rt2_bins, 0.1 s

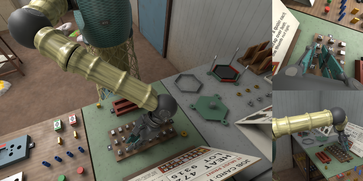R 849 16 920, 10 -55 -83, -99 -17 -1, 19. Base. Camera 1083 15 1529, -64 9 -76, 22 97 -6

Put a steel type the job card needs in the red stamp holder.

0 122 127 142 128 128 128 237 128 128 128
